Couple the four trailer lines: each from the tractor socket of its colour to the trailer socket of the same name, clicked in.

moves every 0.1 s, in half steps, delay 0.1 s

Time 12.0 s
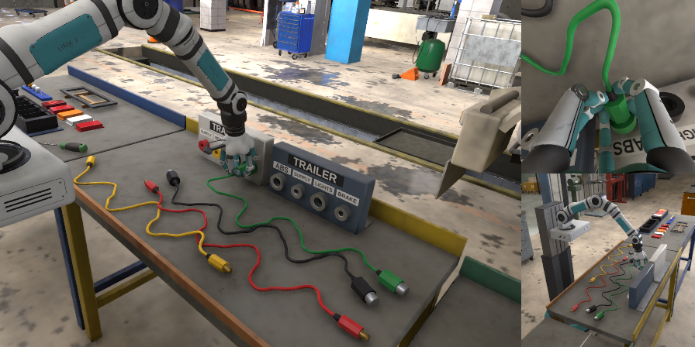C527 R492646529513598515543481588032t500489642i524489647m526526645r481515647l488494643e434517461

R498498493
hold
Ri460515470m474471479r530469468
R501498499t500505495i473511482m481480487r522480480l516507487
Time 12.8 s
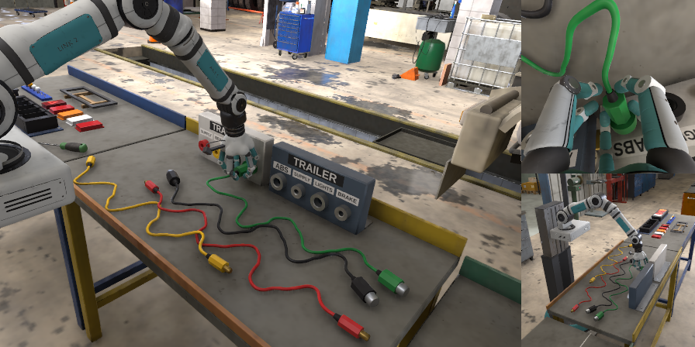C527 R492646529514598515544481587059t500465646i535488646m529531645r476526646l469490646e434517461

R493498493500510500500t500488500i511497500m502511501r490523499l486496500
R491498495501508499500m499503500r494518498l496499500
R490498491500508500500i499500500r500503500
R489494488r503495501
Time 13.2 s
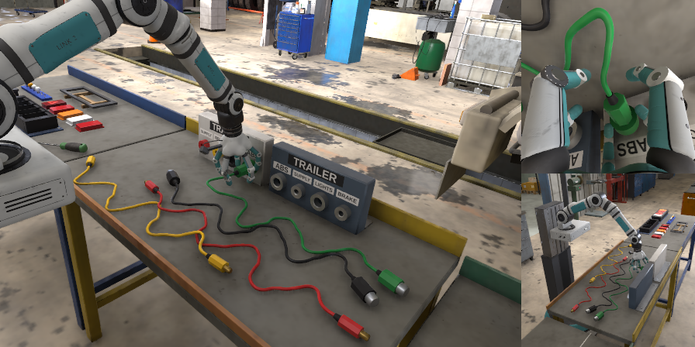C527 R491646528515598514550480584098t500447647i552484647m533545647r465552645l449483647e433516461

R491492486500502500500m499499500r504492502
R489488485r503494501
R489482485500498500500
R485474481499492501500
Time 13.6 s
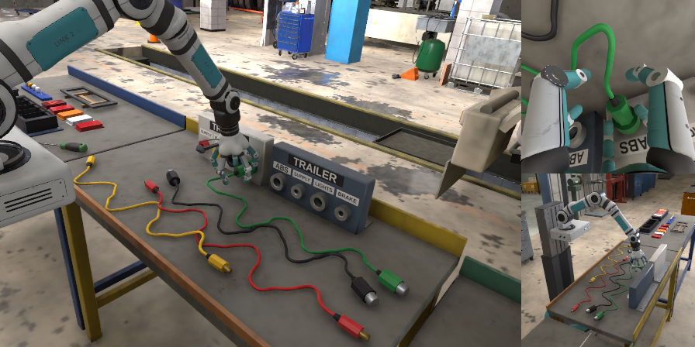C527 R488644525515598514552480583092t500446647i551484647m532544647r468545647l449483647e432513460

R482466478499486501500
R479460479497478500500
R478458480496470502500
R471466488496466502500
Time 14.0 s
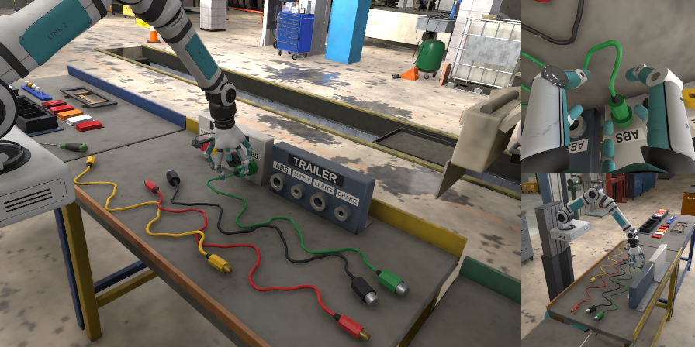C527 R484637522513598514540482590092t500446647i551484647m532544647r468544647l449483647e429506457

R461476492496464502500
R450486499496464502500
R444492503497464503500
R438496506497466503500
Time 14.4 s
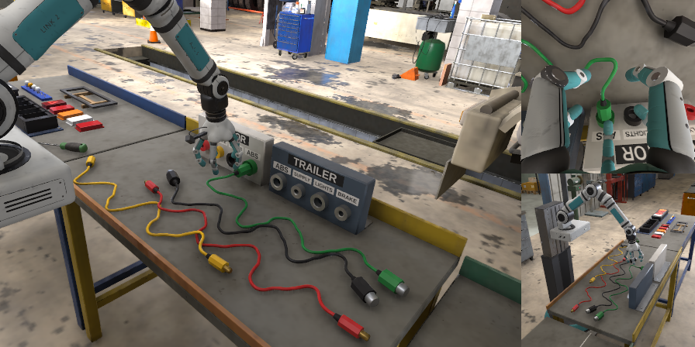C527 R475633521508599514515485598092t500446647i551484647m532544647r468544647l449483647e425500454

R438498506497466503500
R440502508499464501500
R444506506499464501500
R448510504500464503500
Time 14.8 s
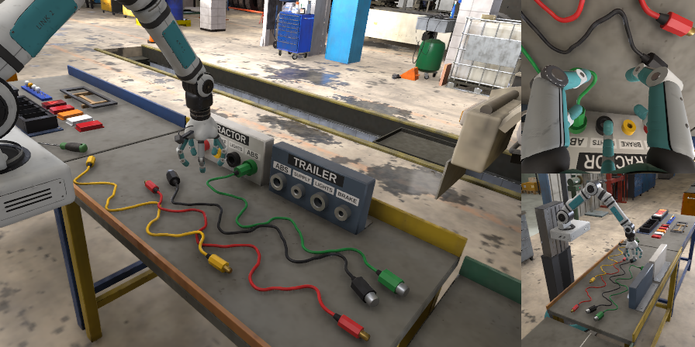C527 R461633523504599514488487598092t500446647i551484647m532544647r468544647l449483647e420497455

R452516503500464503500
R453520504500464503500
R455522505500466503500
R456522504501466501500
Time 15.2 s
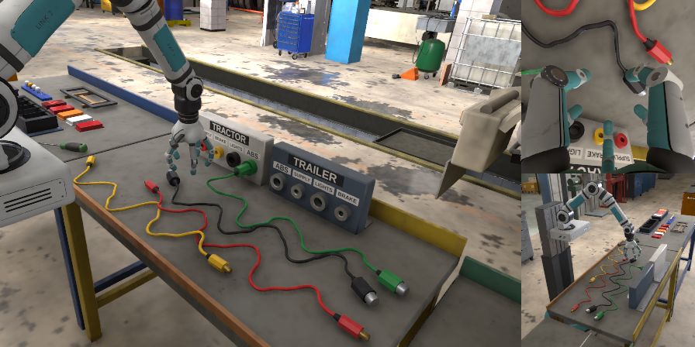C527 R451637524498599513462487592092t500446647i551484647m532544647r468544647l449483647e417498458

R460520502501468501500
R469516502501476501500
R477512501501482501500
R489504498501490501500
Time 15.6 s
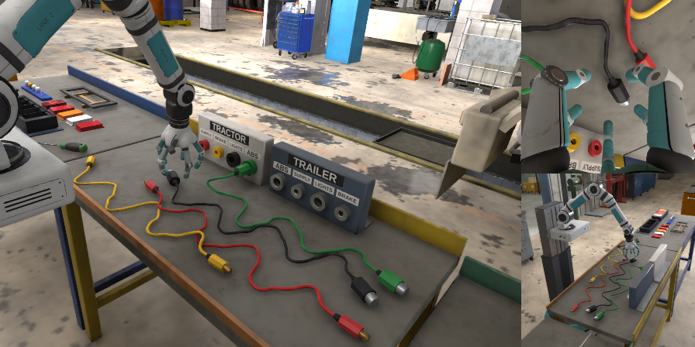C527 R443642525494599513444486582092t500446647i551484647m532544647r468544647l449483647e416500461

hold
hold
hold
R500512500
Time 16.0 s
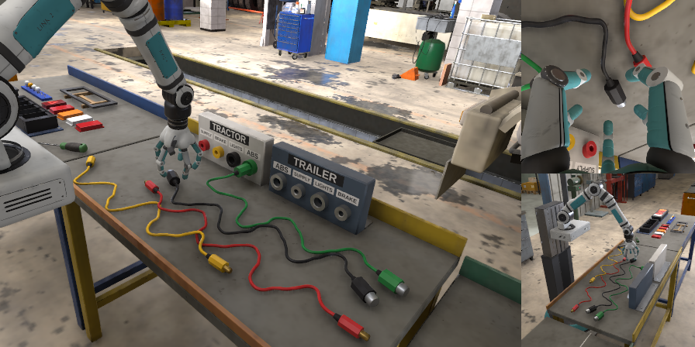C527 R442642525494599513442485580092t500446647i551484647m532544647r468544647l449483647e415500461

R500528500
R500538500
R501540499
R500538497
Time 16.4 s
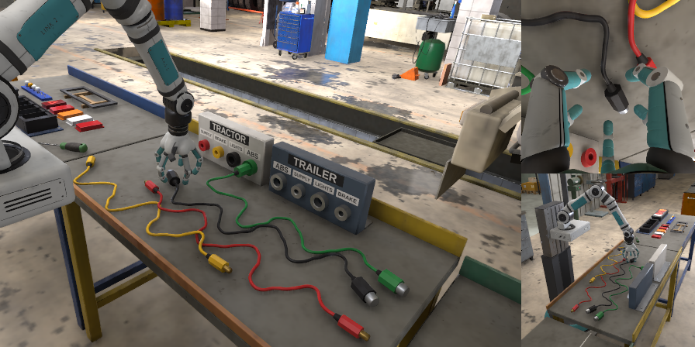C527 R442649526494599513442485580092t500446647i551484647m532544647r468544647l449483647e417504463

R500532497t500502500i498500500m499498500r501498500l502501500
R500524497t500505500i495501500m497496500r503496500l505502500
R500516497t500508500i492502500m495493500r505493500l508503500
R500506497t500510500i490503500m494491500r506491500l510503500
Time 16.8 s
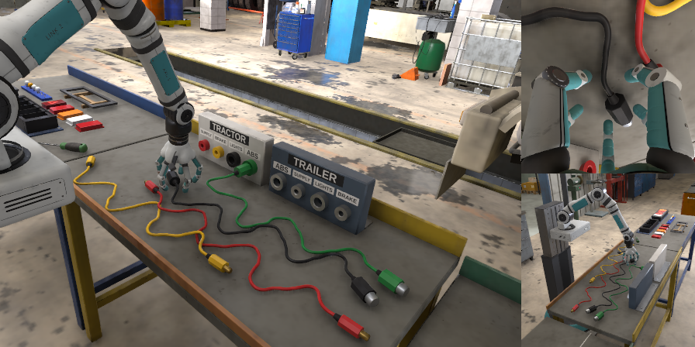C527 R442655526493599513442485580086t500450647i549484647m530541647r470542647l451484647e418509466

R500500497t500511500i489504500m493491500r507491500l511503500
Rt500511500i488504500m493490500r507490500l512503500
Rt500511500i488504500m500501500r501499500l512504500
Rt500513500i488504500r500501500l512504500
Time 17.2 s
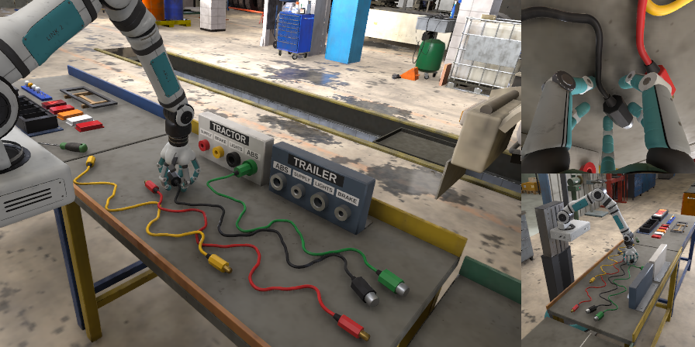C527 R442656526494599514442485580066t500461647i536488647m525533648r475533647l464488647e418510467

Rt500513500i489504500m500502499r500502499l511504500
Rt500513499i489504499l511504499
Rt500510499i489504499l511504499
Rt500508496i490503495m491488497r509488497l511503495
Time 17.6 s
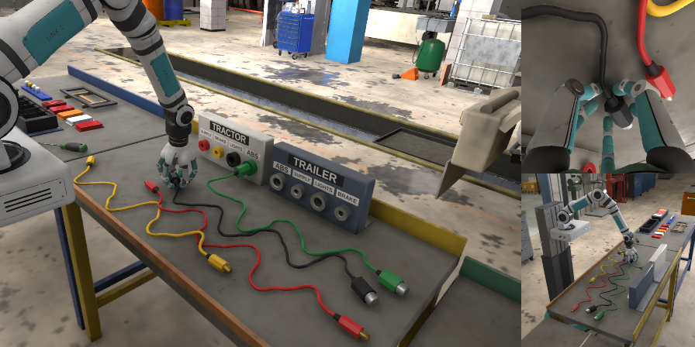C527 R442656526494599514442485580059t500476647i523493647m527537647r475535647l477493647e418510467

Rt500517490i478507486m481474489r519475489l522507486
R500494497t500526483i467510474m474463478r526464478l531510475
R500490497t500526483i466512472m473464476r528465475l527509477
R500482497l520508482
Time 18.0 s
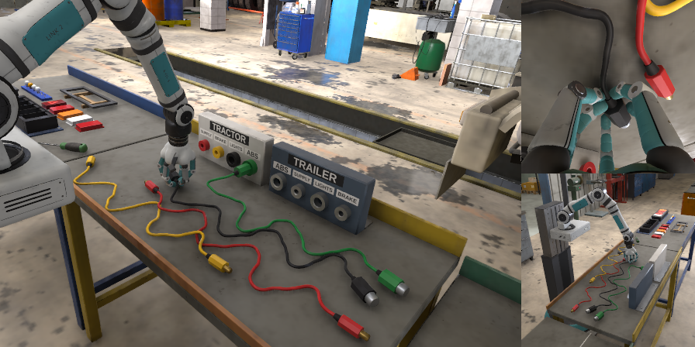C527 R442656526493599514442485580044t500484643i517493644m523530646r475526646l494497638e418509467

R500472497t500517490i472510481m479472483r524475483l514506490
R500464497t500514492i476509484m482475486r522480486l510505493
R500458497t500514492i474508483m480475485r523482486l512505492
R501462499t500517489i470509478m477472481r525479482l515506488
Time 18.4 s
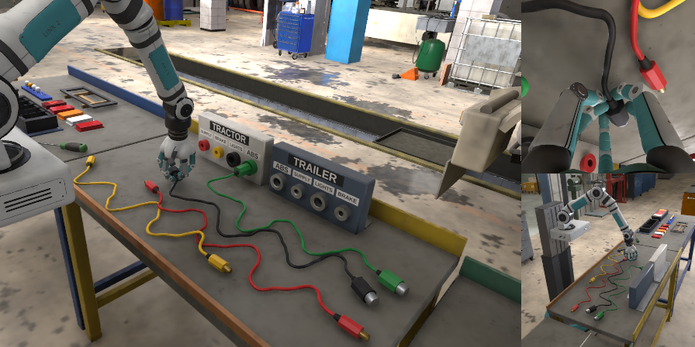C527 R442650526494599514442485580038t500486642i518495644m523528646r476520644l495497637e417506465

R500470497t500519487i467510475m475469478r527476479l518508486
R500484497t500520486i465511473m474468476r528475478l520508484
hold
hold
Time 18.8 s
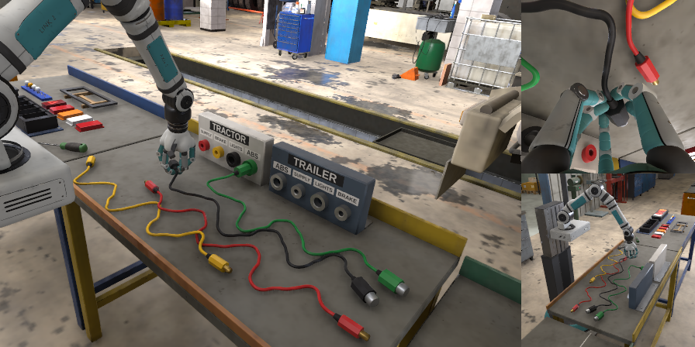C527 R442645526494599514442485580037t500487642i518495644m523528646r476520644l495497637e416502462

R500496497r528475477
R501496496500502500500t500520485i465510472
R507492498500508500500
R514488499501514499500
R521482500503524497500
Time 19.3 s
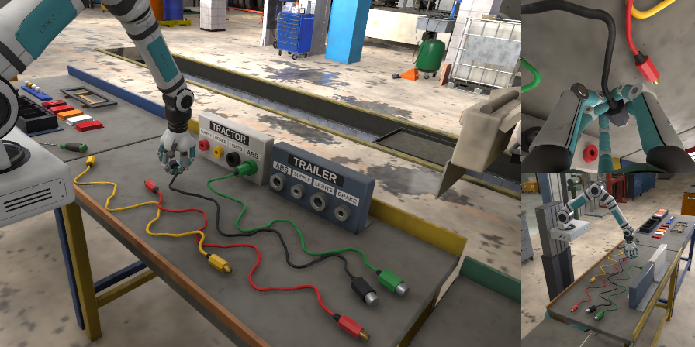C527 R442645526494599513444485581037t500487642i517495644m523528646r476520644l495497638e416502462

R526478501501530496500t500520486
R530476503501534496500
R533476502503536497500
R536480502504536498500
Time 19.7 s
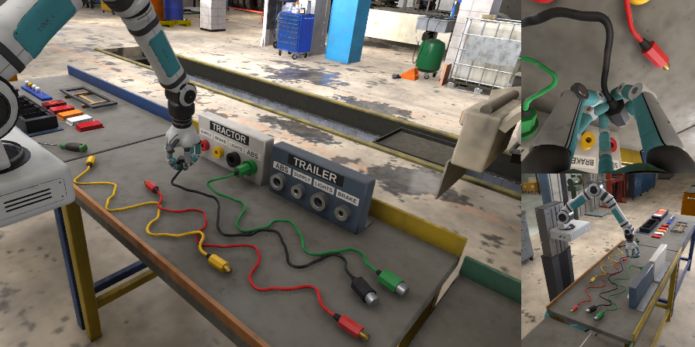C527 R448641527500599515462486591037t500487642i518495644m523528646r476520644l495497638e416500460

R536486502505536497500
R538492502505536497500
R540496503505536497500
R537500504505536497500
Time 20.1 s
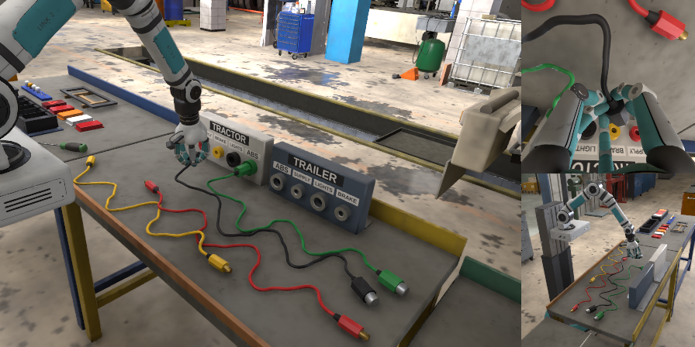C527 R456638528506598518487483598037t500487642i518495644m523528646r476520644l495497638e418499459

R531502504505534497500
R527508506507534498500
R522514506508536497500
R515520508510536498500
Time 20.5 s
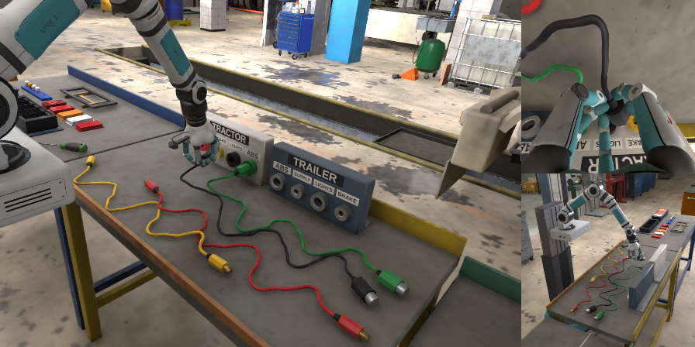C527 R463639530513597520513479597037t500487642i518495644m523528646r476520644l495497638e420502460

R510522509510534498500
R512522511507528498500
R513518512507522498500
R512514511506514500500
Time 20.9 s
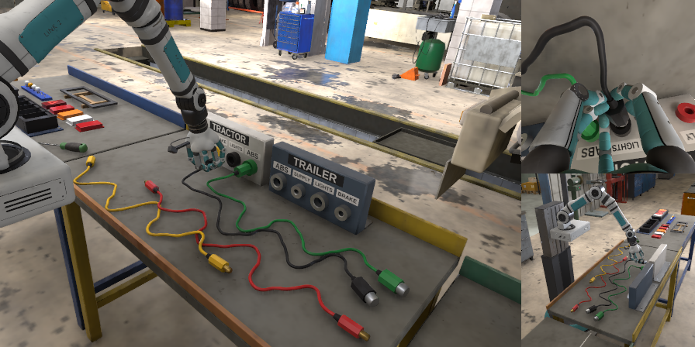C527 R467644532519596522536473589037t500487642i518495644m523528646r476520644l495497638e421506463

R509508508503508500500
R507502504
hold
hold
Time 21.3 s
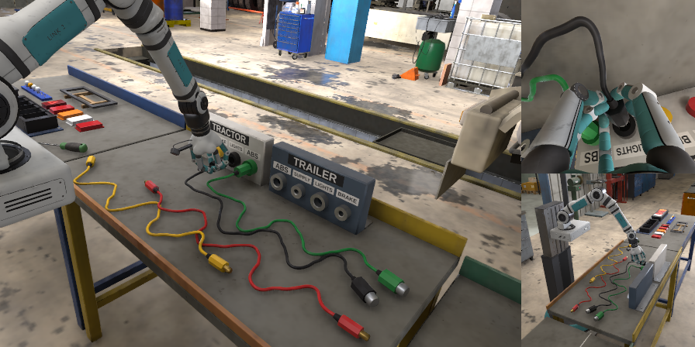C527 R469647535521595522542471586037t500487642i518495644m523528646r476520644l495497638e422509465

hold
R503496503
R507496507
R513496512
R516496515
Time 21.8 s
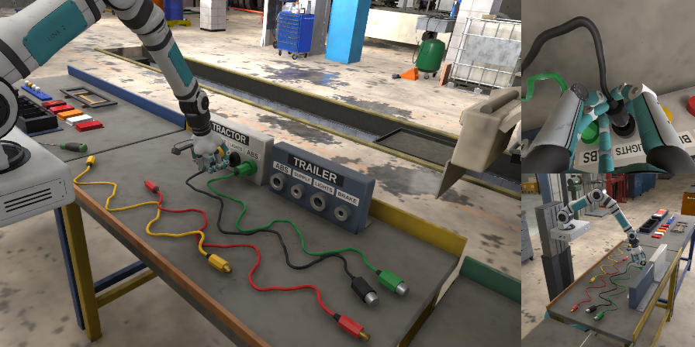C527 R470647536521595522542470586037t500487642i518495644m523528646r476520644l495497638e422510465

R516498515
R516498515
R516496515
R516494515
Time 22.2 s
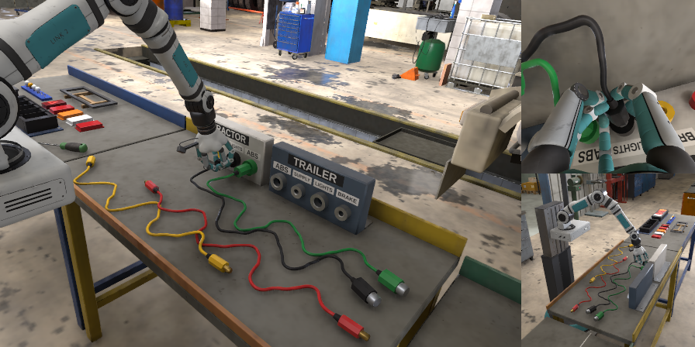C527 R473647540521595522542471586037t500487642i518495644m523528646r476520644l495497638e423513466

R518494516
R518492516
R519492517t500521485l520509483
R520492520
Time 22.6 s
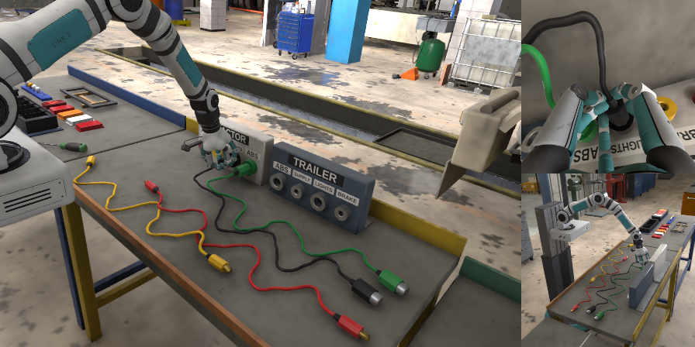C527 R476647542520596521542472586036t500486643i518494645m523526645r477518644l495496638e424515467

hold
R518492516
R510494509r527478478l519512483
R503496500
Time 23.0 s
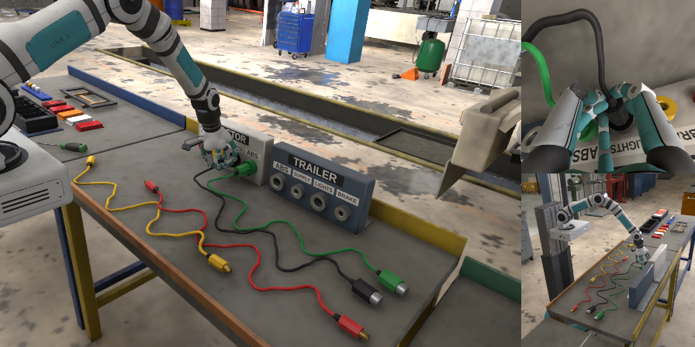C527 R476647542520596521542472586036t500485644i518492645m523525645r477517644l495494638e425516467

R497498495
R492498491l520511483
hold
Ri464512471m473469475r528476477
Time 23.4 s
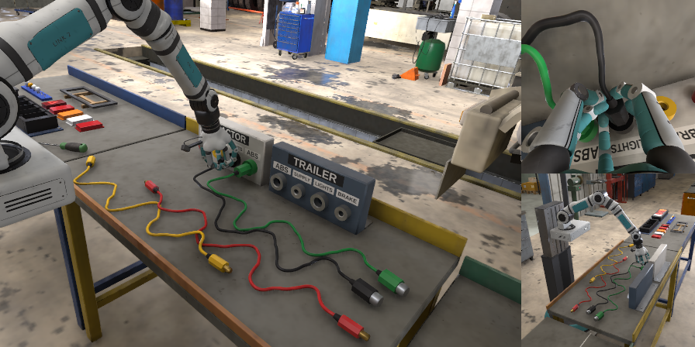C527 R476647542521595522542471586036t500486643i518494645m523526646r477518644l495496638e424514467

hold
hold
R500498497t500516488i469510476m476472479r522477480l516508487
R503498500t500495499i492502493m488488492r510493494l493500502
R501498499501504501500t500473504i522493502m503509500r494514502l466491509
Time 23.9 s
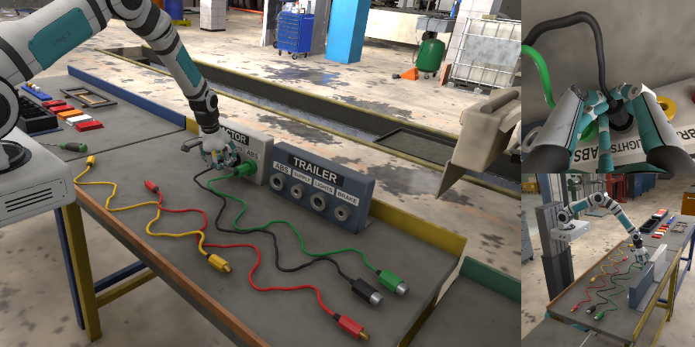C527 R476647542521595523542470586036t500487643i518494645m523526646r476518644l495496638e424514467

R500498494501508501500t500467504i533490502m509517501r489522502l455488509
R495498490500510500500t500463503i535490502m510520501r488525502l451488508
R494498489500510500500t500480500i520494500r495521500l474493501
R492498488500508500500t500492500i507498500m503505500r501509500l491498500
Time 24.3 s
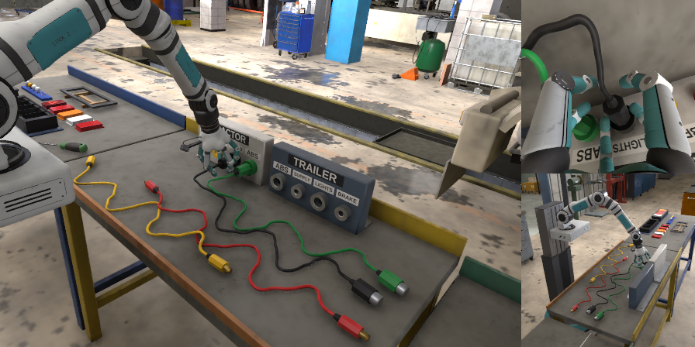C527 R475647541522595522546470584079t500454647i544486647m529539647r467536647l457486647e424514467

R492498488500506500500r503502500
R492496488500504500500t500501500m499498500
R491492486t500502500i498501500l502500500
R489486488t500505500i495502500m497496500r502497500l505501500
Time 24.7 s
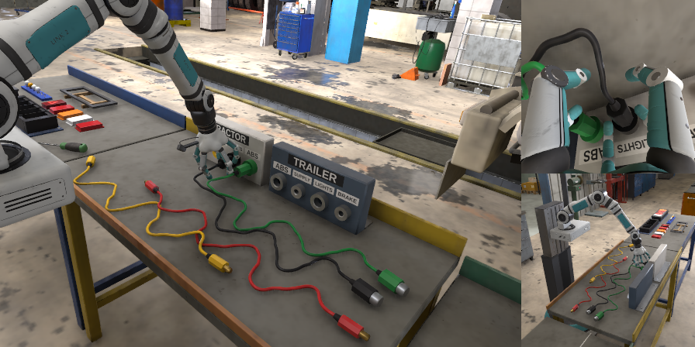C527 R474647539523595521550470582093t500446647i551483647m532544647r468544646l448484647e423513466

R486478485t500505500m497496500r503496500
R480466480499494501500t500505500i495501500m497496500r503496500l505501500
R473456473496490502500i497501500m497497500r503496500l504501500
R460452478496486502500t500507498i491503498m494492498r505493498l509503498
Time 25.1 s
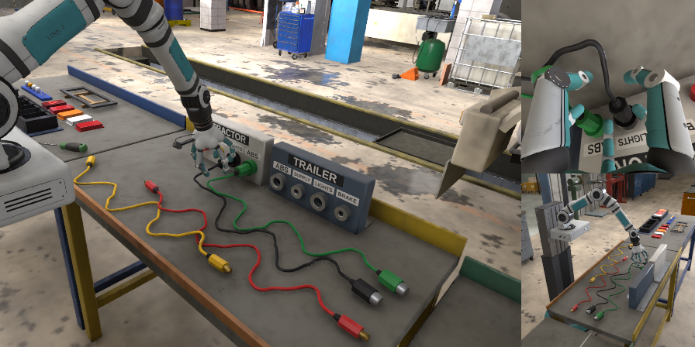C527 R471642536522595521548471583084t500451647i547485647m529540647r470541647l452484647e421507464

R443458486493480502500t500501500i499500500m499499500r500499500l501501500
R423472499493478502500r500500501l499500500
R410486508493478502500m502502501l498499501
R402494514493476502500
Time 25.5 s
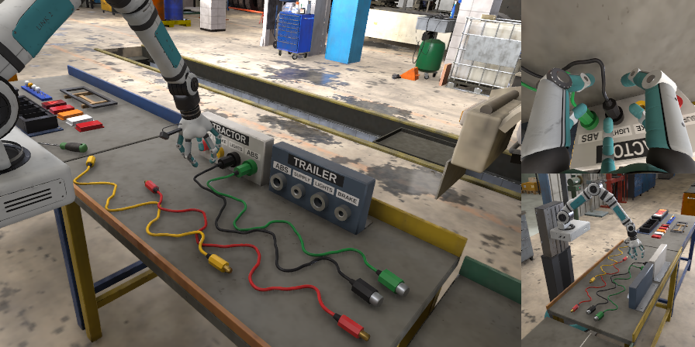C527 R458634534519596519537475589076t500454646i543486646m527537646r472538646l456486646e414499460

R398496516495476503500
R396498515495476503500
R396498515495476503500
R398496516495476503500
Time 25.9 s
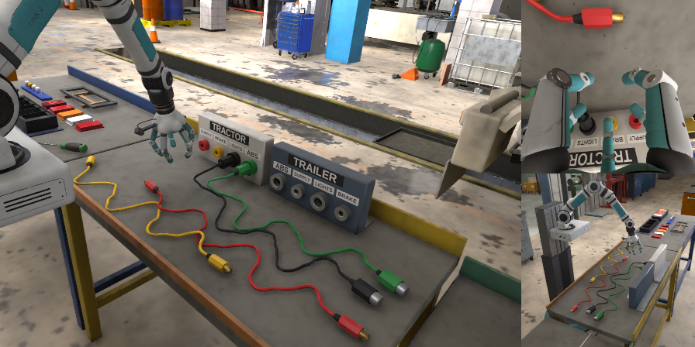C527 R436634537514597518520480596078t500453647i544485647m528538647r472538647l456485647e404496462

R398496516496478504500
R396498515496478504500
R396498515496476504500
R398498516497476503500
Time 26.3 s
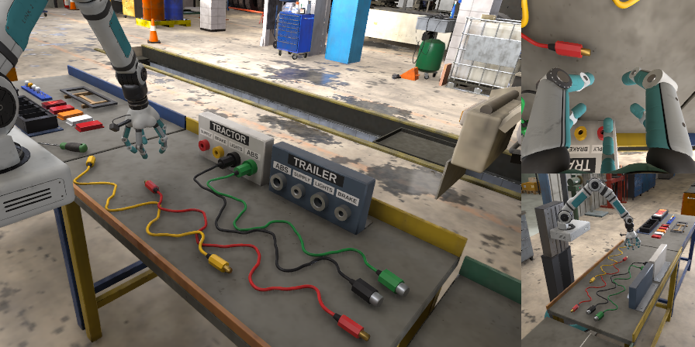C527 R413633541510598516504484599078t500453647i544485647m528538647r472538647l456485647e394495464

R398498516497476503500
R399500514496476504500
R400502516496476504500
R407512514497476503500
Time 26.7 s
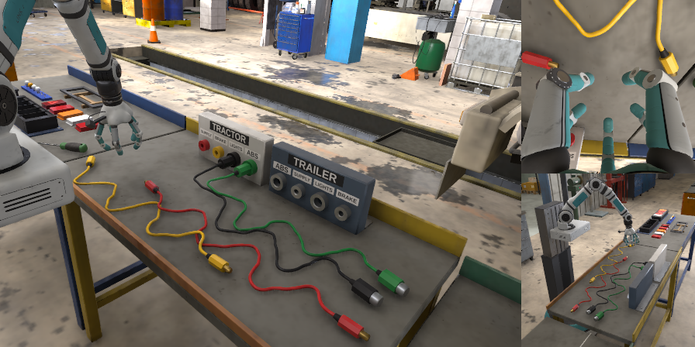C527 R390634545505599514486486598078t500453647i544485647m528538647r472538647l456485647e385496466

R413520514499476504500
R421528510499478504500
R430530510499478504500
R445526507499482504500
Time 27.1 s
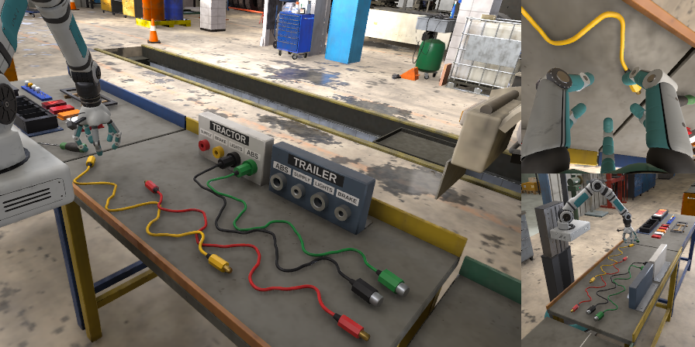C527 R371638548500599513469488594078t500453647i544485647m528538647r472538647l456485647e376501470

R463520505500488503500
R482510500
hold
hold
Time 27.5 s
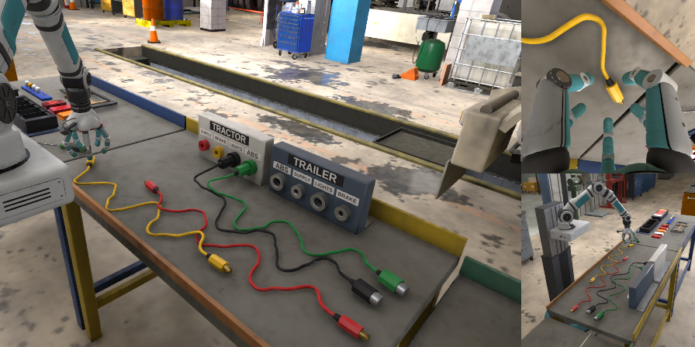C527 R362643549498599512461488591078t500453647i544485647m528538647r472538647l456485647e373506473

hold
R501510499
R500526500500498500500
R501538501
